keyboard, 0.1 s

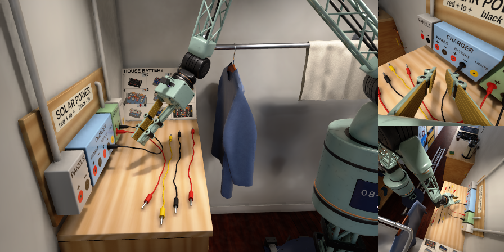R -177 394 789, -59 65 -48, -64 -2 77, 30. Base. Camera 541, -1 41 91, 100 2 0

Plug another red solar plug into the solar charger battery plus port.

> d9 f1 s19 q5
